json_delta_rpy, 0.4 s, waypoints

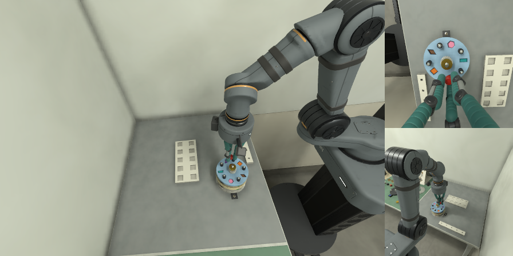R 489 -22 136, 1 -1 -100, 75 66 0, 15. Base. Camera 597 338 711, 3 -67 -74, -100 5 -9

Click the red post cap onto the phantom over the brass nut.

{"arm": {"position": {"x": -4.8, "y": 26.2, "z": 1.2}, "rotation": {"roll": 0.3, "pitch": 0.5, "yaw": 0.1}, "grip": 0.07}, "base": {"forward": 0.0, "left": 0.1, "turn_left": 0.0}}
